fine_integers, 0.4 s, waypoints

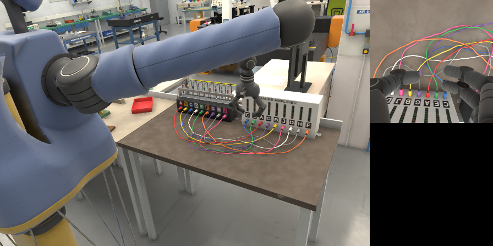R 742 -429 179, 6 1 -100, -5 100 1, 40, tips 0 -32 158, 15 31 160, -15 30 160. Base. Camera -346 -898 779, 70 55 -47, 57 -81 -10
74243,-42877,17926,-812,30833,107,4009,0,-3209,15844,1517,3053,15968,-1517,3048,15973,0,0,0

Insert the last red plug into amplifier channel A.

done
